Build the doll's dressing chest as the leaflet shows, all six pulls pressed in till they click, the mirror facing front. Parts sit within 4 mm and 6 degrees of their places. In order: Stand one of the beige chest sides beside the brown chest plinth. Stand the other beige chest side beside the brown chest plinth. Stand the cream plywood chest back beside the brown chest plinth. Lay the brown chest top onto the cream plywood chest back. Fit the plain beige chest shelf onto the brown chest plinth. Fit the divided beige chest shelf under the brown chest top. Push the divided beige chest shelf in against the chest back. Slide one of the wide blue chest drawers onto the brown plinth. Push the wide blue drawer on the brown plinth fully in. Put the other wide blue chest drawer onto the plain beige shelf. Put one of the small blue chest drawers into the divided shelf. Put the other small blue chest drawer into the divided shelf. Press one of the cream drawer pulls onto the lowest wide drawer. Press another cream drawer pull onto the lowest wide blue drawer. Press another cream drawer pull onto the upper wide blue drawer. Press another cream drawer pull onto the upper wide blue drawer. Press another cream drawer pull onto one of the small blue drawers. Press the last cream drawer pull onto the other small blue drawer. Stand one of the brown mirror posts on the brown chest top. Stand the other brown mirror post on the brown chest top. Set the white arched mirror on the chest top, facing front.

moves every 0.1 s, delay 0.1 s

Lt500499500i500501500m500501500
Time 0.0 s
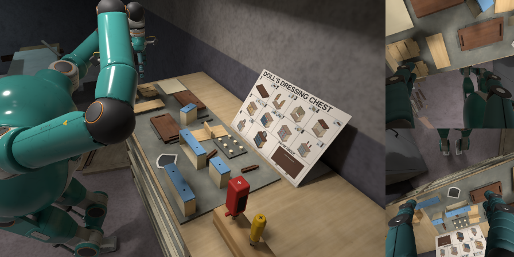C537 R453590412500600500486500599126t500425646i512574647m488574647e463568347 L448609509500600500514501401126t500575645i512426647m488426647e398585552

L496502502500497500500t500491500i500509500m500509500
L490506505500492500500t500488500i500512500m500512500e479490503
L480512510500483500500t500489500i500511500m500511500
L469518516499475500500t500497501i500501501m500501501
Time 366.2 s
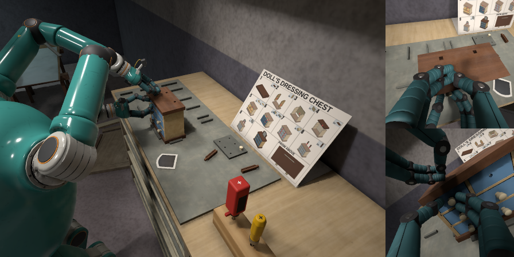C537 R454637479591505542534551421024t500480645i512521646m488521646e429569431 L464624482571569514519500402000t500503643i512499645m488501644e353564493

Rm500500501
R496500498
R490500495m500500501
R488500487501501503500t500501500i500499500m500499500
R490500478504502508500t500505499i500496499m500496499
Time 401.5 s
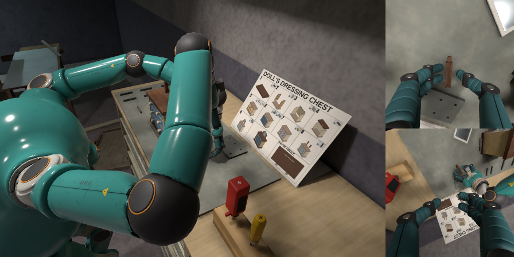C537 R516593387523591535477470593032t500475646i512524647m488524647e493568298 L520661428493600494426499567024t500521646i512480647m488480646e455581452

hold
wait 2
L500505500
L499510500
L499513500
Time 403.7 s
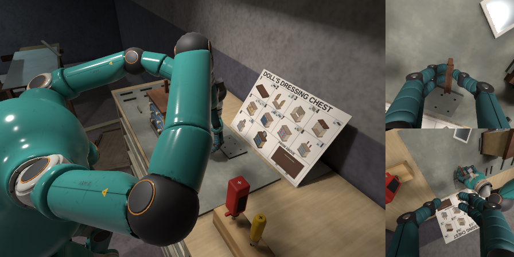C537 R516593387523591535477470593032t500475646i512524647m488524647e493568298 L520657428494600494426500567008t500512645i512487647m488486647e454579453

hold
R500500501t500499500i500501500m500501500 L499500500500501500500
R499499503501501501500 L500495501498505498500
R498497506502502502500 L501488502495509494500
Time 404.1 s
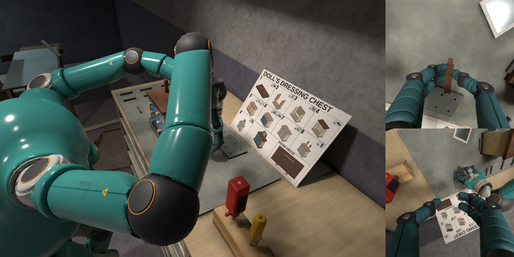C537 R516593388523591535478469593033t500474646i512525647m488525647e493568299 L520656428494600493428501570008t500512646i512487647m488486647e454578453

R495495511503504505500i500500499 L501479503490516489500
R493493515505505507500e502494509 L499473505487522485500
R492491520507507509500e502493511 L496469508486525481500
R490489525508509512500 L492469510487526478500
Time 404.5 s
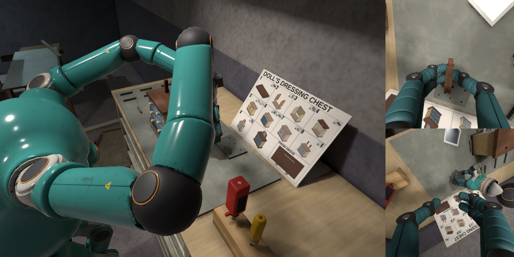C537 R513590394517590540488461591034t500474646i512525646m488525647e494566302 L520645430511596475454527585008t500512646i512487647m488486647e446570470

R488487529510511515500 L488470513488526476500
R487485533511512516500 L485471516490526475500
R486485535510512517500 L483473517491525474500
R486485535510511518500e504494520 L483473517492524473500
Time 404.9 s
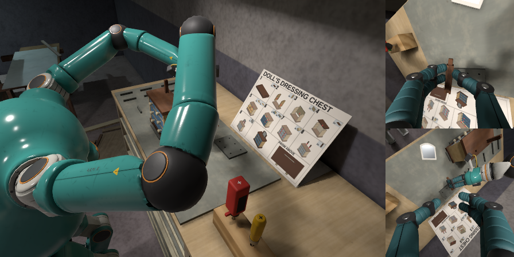C537 R507584408504586551514449585034t500474646i512525646m488525647e497565311 L514632435531583453503548588008t500512646i512487647m488486647e429570493

R486485535510511518500 L483473517494522471500
R486484534509511518500 L483473516495520470500
R487486533508510518500 L483473516496518469500
R488487531507510518500 L484473516496517467500
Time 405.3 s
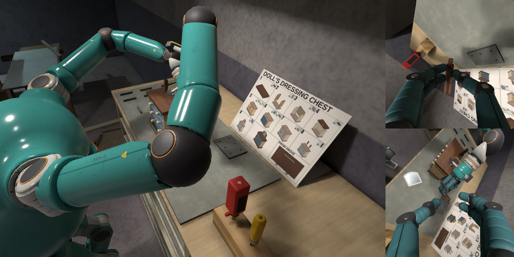C537 R501577423491578562541446574034t500474646i512525646m488525647e498563319 L507620442546562436549542576008t500512646i512487647m488486647e412579509

R489491528507509517500 L484473516497515466500
R489495526506508516500e503502512 L483473516499513465500
R490502525505507516500e503503511 L483473515500510464500
R491508523505506515500e504505509 L484474515500508464500
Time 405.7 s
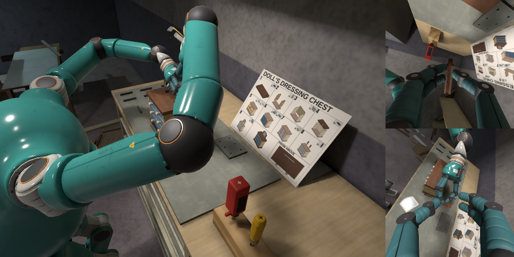C537 R496575435481569570562454563034t500474646i512525646m488525647e500563326 L500607449558533425577510564008t500512646i512487647m488486647e397592518

R494513520504505513500 L485475515500507464500
R496513515503504511500 L486476513500506467500
R497510510502503508500 L489482510500504474500
R497506507501502505500 L493488506500502482500
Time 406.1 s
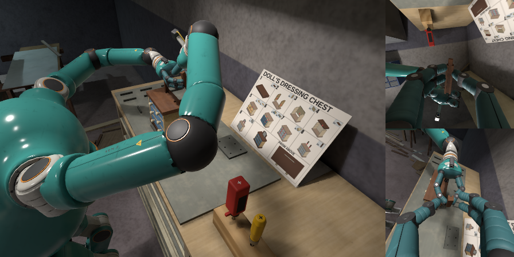C537 R494579442474562574573462557034t500474646i512525646m488525647e502567328 L494597454560506421578473557008t500512646i512487647m488486647e388605521

L497494503500501491500e498509500
R500501501500500501500 L499498501499501497500e500502500
L500500500
hold
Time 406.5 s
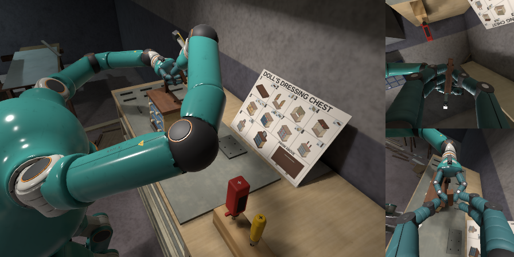C537 R493580443473561574574464556034t500474646i512525646m488525647e502568329 L494595455560501420576467556008t500512646i512487647m488486647e388608521

hold
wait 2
R499502503500499500500
R498504507499498500500
R497507511
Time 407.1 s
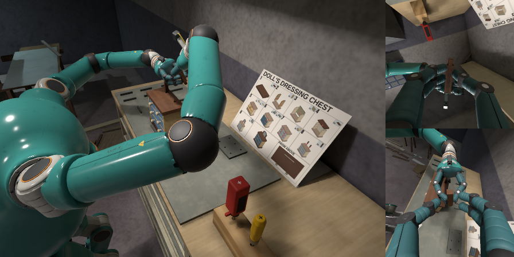C537 R493580444473561574574464557034t500474646i512525646m488525647e502568330 L494595455560501420576467556008t500512646i512487647m488486647e388608521

R496509512499499499500
R496509510 Lm500515494
R497506507
R499503504
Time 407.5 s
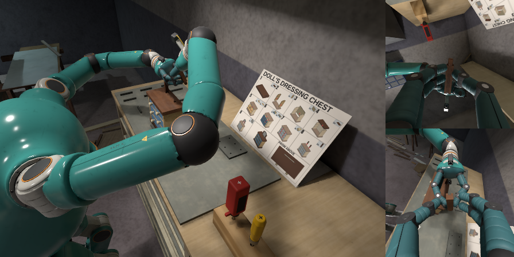C537 R491584448472562573573464559034t500474646i512525646m488525647e503569334 L494595455560501420576467556008t500512646i512487647m488486647e388608521

R500501501
hold
Rt500505499i500496500m500495499
Rt500506499m500494499
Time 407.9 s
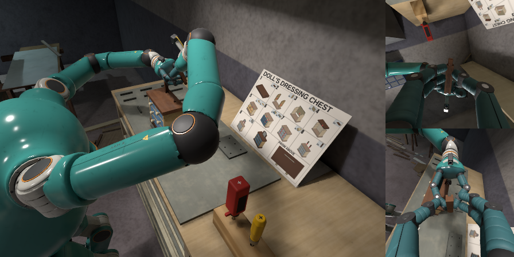C537 R491584449472562573573464558033t500475646i512524646m488524647e503569335 L494595455560501420576467556008t500512646i512487647m488486647e388608521

Rt500506500i500496501m500494500
Rt500504500i500496500m500495500
Rt500504500i500495500m500495500
Rt500505500i500494500m500495500
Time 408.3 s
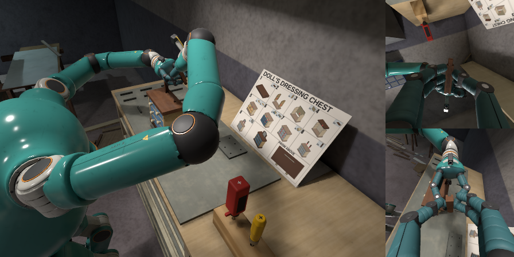C537 R491584449472562573573464558020t500481645i512519647m488517647e503569334 L494595455560501420576467556008t500512646i512487647m488486647e388608521

Ri500495500m500495500
Rt500504500i500495500m500495500
Rt500505500i500495500m500495500
Rt500499500i500495500m500500499
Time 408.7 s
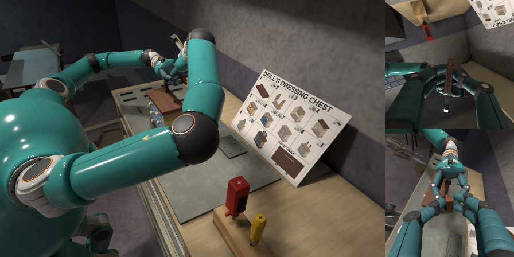C537 R491584449472562573573464558012t500485646i512514647m488513647e503569334 L494595455560501420576467556008t500512645i512487647m488486647e388608521

Rt500504499i500497499m500496499
Rt500511495i500492496m500491496
Rt500519491i500488494m500486494
Rt500519491i500486494m500485494
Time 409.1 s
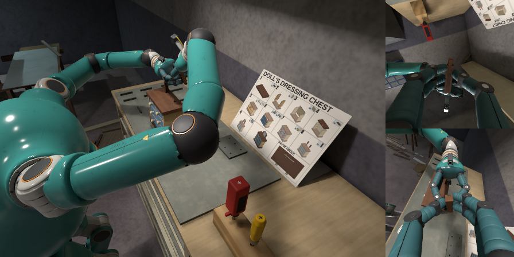C537 R491584449472562573573464558009t500486645i512512646m488512646e503569334 L494595455560501420576467556008t500512645i512487647m488486647e388608521

Ri500486494m500485494
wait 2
Lt500490496i500509497m500507498
Lt500501500i500501500m500501500
Lt500502500i500499500m500499500
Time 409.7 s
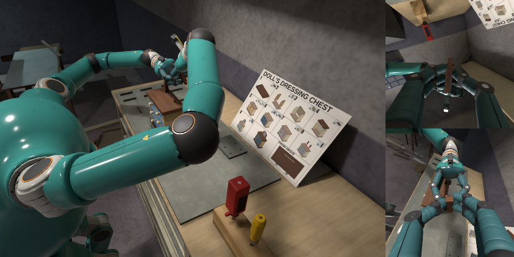C537 R491584449472562573573464558008t500487645i512512646m488512646e503569334 L494595455560501420576467556010t500513646i512487647m488486647e388608521

Lt500503500i500497500m500497500
Lt500503499i500496499m500496499
Lt500508499i500492499m500492499
Lt500511500i500490500m500491500
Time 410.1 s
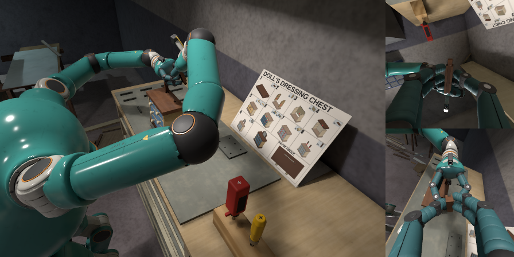C537 R491584449472562573573464558008t500487645i512512646m488512646e503569334 L494595455560501420576467556018t500517645i512482647m488481647e388608521

Li500492500m500493500
Li500496500m500497500
hold
L498500503
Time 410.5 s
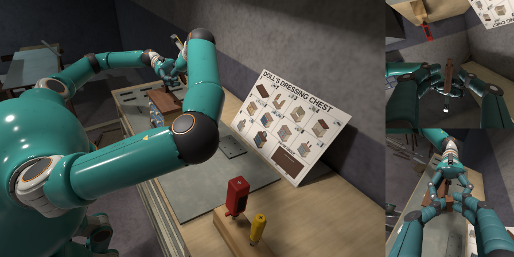C537 R491584449472562573573464558008t500487645i512512646m488512646e503569334 L494595455560501420576467556034t500526646i512475647m488475647e388608521

L493500509
L489500514
L488500515
L491501511
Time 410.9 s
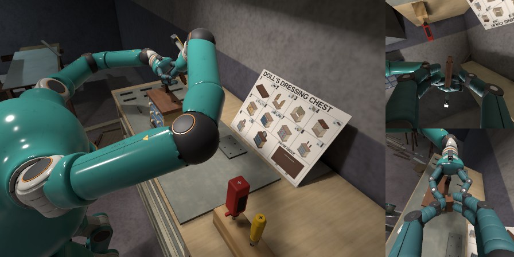C537 R491584449472562573573464558008t500487645i512512646m488512646e503569334 L490595460560501420576467556034t500526646i512475647m488475647e383607521

L496500506
hold
hold
hold
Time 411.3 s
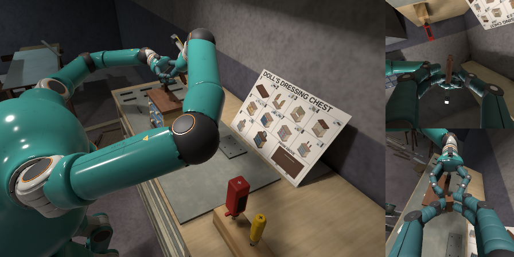C537 R491584449472562573573464558008t500487645i512512646m488512646e503569334 L489595461560501420576467556034t500526646i512475647m488475647e382607521

R498502504499501502500 L499494502
R497506508499502504500 L498485503
R495510514498504506500 L496471506
R493514519498506508500 L494459508
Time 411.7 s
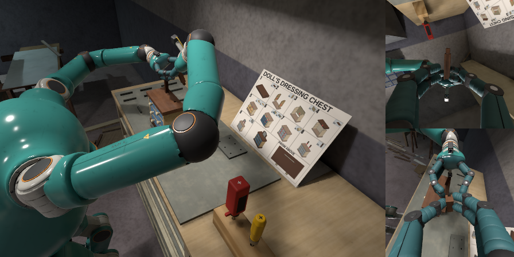C537 R490587452471562573576469557008t500487645i512512646m488512646e503569337 L488589463560501420576467556034t500526646i512475647m488475647e381604521

R490516524497507510500e499500519 L493447509
R490519526497508512500e499502522 L492440510
R491519524497508511500e499503520 L491437511
R493522520497507511500e500506517 L492437511
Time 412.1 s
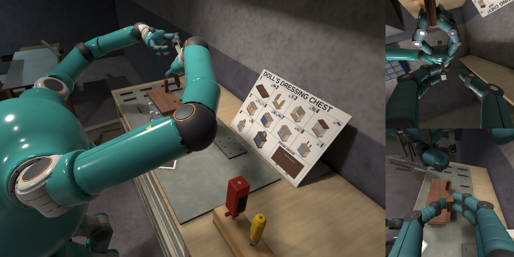C537 R486595463469561573586485549008t500487645i512512646m488512646e503570346 L485564467560501420576468556034t500526646i512475647m488475647e382593521

R494521514497506510500 L493440509
R497525509497506509500 L496449505
R498524505498504506500 L506464492
R499523502499502503500 L515479480
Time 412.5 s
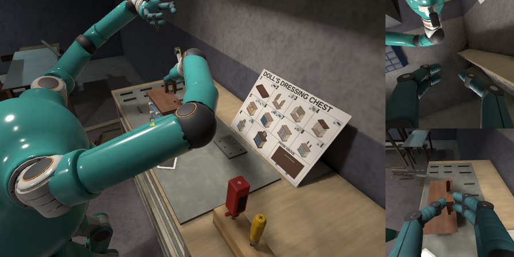C537 R484604467467560573591498542008t500487645i512512646m488512646e504574350 L484543468560501420576468556034t500526646i512475647m488475647e388585518

R500518500500501501500 L517491478
R500512500 L512497484
R500505500 L505500492
R500502500 L501500498
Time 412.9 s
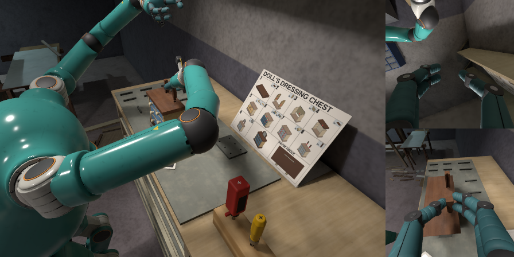C537 R484610467467560573591499541008t500487645i512512646m488512646e505577350 L489540461560501420576468557034t500526646i512475647m488475647e394583517

hold
R500500500
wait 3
R500501500
R500502500500501500500
R500503499
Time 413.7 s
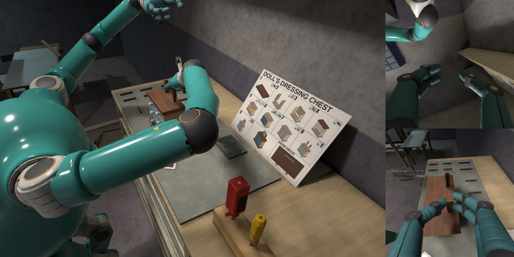C537 R484610467467560573591499541008t500487645i512512646m488512646e505577350 L489540461560501420576468557034t500526646i512475647m488475647e394584517

R500503499
R500504500
R500504500
R500504500
